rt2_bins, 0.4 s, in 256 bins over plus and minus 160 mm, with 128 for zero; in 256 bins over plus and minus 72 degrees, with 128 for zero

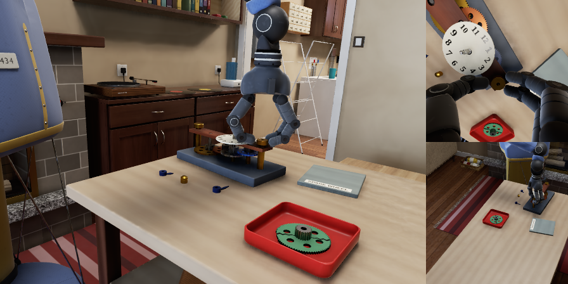R 840 -84 86, 0 0 -100, 96 29 0, 28, tips 0 -26 158, 15 25 160, -15 24 160. Camera 845 -823 278, -15 95 -26, 98 17 4

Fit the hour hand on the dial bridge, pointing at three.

0 122 126 152 128 128 141 208 128 128 128 128 128 128 128 128 128
